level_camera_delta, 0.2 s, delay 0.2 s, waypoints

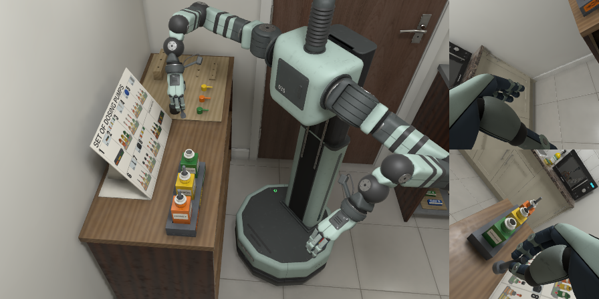R -151 830 990, 3 100 -1, 0 -1 -100, 3, tips 13 32 104, 20 47 104, 5 48 105, -8 35 50. L 265 874 492, -1 100 -1, 87 1 50, 81, tips 13 10 103, 18 -89 104, 3 -89 105, -11 -90 102. Base. Camera 1067, 0 73 69, 100 0 0

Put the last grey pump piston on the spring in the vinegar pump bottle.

R520492402499469501497t500503499i499499500m500498499r500500500 L500500500 B500499501
